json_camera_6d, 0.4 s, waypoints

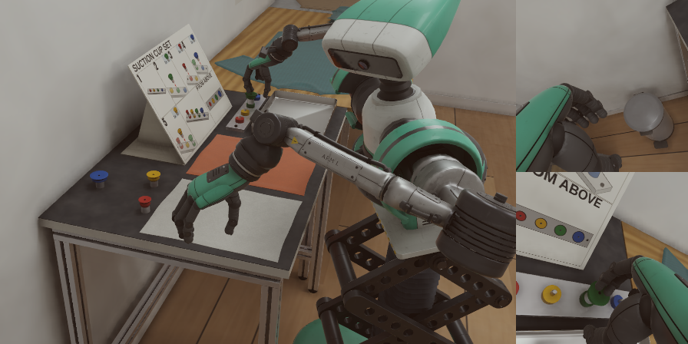R -1 -261 1848, -4 86 50, -77 -35 54, 48, tips 15 15 124, 24 78 125, 7 78 126, -10 41 65, -21 40 59. L -83 96 989, -4 86 50, 100 0 8, 52, tips 15 -14 124, 21 -80 126, 4 -81 125, -12 -81 122, -27 -83 109. Base. Camera 772, 4 -87 -50
{"right": {"position": [-0.001, -0.261, 1.848], "rotation": [-0.640, 0.366, -0.676, -0.767, -0.346, 0.540], "gripper": 0.048, "thumb": [0.015, 0.015, 0.124], "index": [0.024, 0.078, 0.125], "middle": [0.007, 0.078, 0.126], "ring": [-0.010, 0.041, 0.065], "little": [-0.021, 0.040, 0.059]}, "left": {"position": [-0.083, 0.096, 0.989], "rotation": [-0.075, -0.507, 0.859, 0.996, -0.003, 0.085], "gripper": 0.052, "thumb": [0.015, -0.014, 0.124], "index": [0.021, -0.080, 0.126], "middle": [0.004, -0.081, 0.125], "ring": [-0.012, -0.081, 0.122], "little": [-0.027, -0.083, 0.109]}, "base": [0.000, 0.000, 0.000]}

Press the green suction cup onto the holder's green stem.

{"right": {"position": [0.001, -0.246, 1.855], "rotation": [-0.640, 0.366, -0.675, -0.767, -0.346, 0.540], "gripper": 0.048, "thumb": [0.015, 0.015, 0.124], "index": [0.024, 0.079, 0.125], "middle": [0.007, 0.078, 0.126], "ring": [-0.010, 0.040, 0.066], "little": [-0.021, 0.039, 0.060]}, "left": {"position": [-0.084, 0.096, 0.989], "rotation": [-0.075, -0.506, 0.859, 0.996, -0.004, 0.085], "gripper": 0.052, "thumb": [0.015, -0.014, 0.124], "index": [0.021, -0.081, 0.126], "middle": [0.004, -0.081, 0.125], "ring": [-0.012, -0.081, 0.122], "little": [-0.027, -0.083, 0.110]}, "base": [0.000, 0.000, 0.000]}
